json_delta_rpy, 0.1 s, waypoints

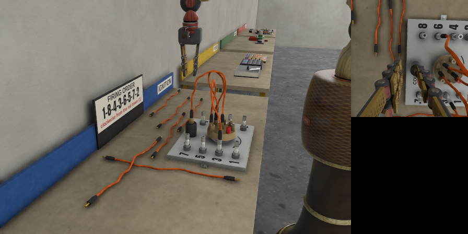R 697 -111 289, -2 -6 -100, -97 26 1, 27. Base. Camera 787 1130 572, -2 -93 -37, -100 2 1

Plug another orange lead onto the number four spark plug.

{"arm": {"position": {"x": 22.0, "y": -31.5, "z": -111.3}, "rotation": {"roll": 6.7, "pitch": -2.1, "yaw": -4.4}}, "base": {"forward": -0.2, "left": 0.2, "turn_left": 0.0}}
